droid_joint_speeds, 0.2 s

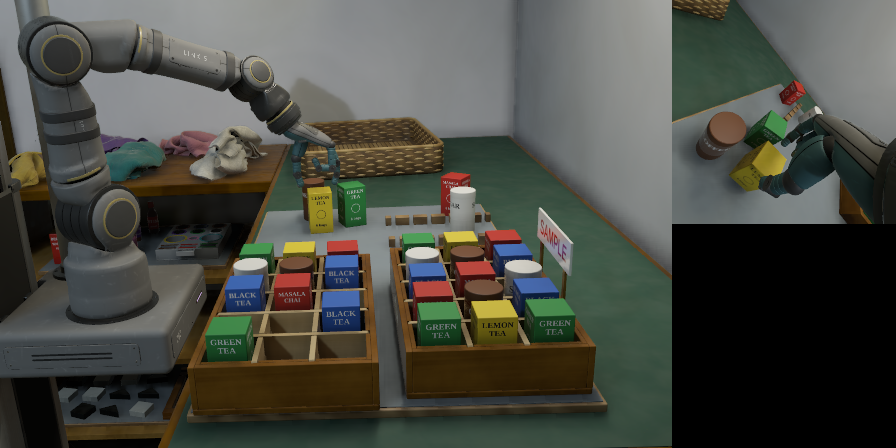R joints -58 -15 -26 123 -33 40 44, 405 160 106, 0 0 -100, 99 13 0, 32, tips 13 9 104, 13 70 105, 5 37 62. Torso joints 382. Base. Camera 476 -1046 415, -3 95 -31, 100 2 -4

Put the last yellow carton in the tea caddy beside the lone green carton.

[0.05, 0.08, 0.00, 0.12, -0.05, -0.19, 0.08, 0.61, 0.000, 0.000, 0.000, 0.000, 0.000, 0.000, 0.000, 0.000, 0.000, 0.000, 0.000, 0.000, 0.00]
